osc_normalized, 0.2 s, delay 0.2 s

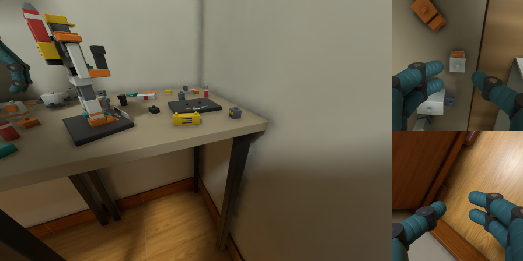R -127 -243 275, -62 -1 -78, 52 74 -42, 25, tips 0 -22 145, 12 21 147, -12 21 147. L 516 431 856, 1 0 -100, -34 94 0, 32, tips 0 25 145, 12 -24 146, -12 -24 146. Base. Head -3 29. Camera 184 -4 917, 87 -4 -49, -4 -100 0

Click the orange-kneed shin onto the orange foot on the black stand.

[0.000, 0.000, 0.000, 0.000, 0.000, 0.000, 0.59, 0.000, 0.000, 0.000, 0.000, 0.000, 0.000, 0.000, 0.000, 0.000, -0.002, 0.001, -0.050, 0.000, 0.000, 0.000, 0.49, 0.000, 0.000, 0.000, 0.000, 0.000, 0.000, 0.000, 0.000, 0.000, 0.000, 0.000, 0.000, 0.000, 0.000]
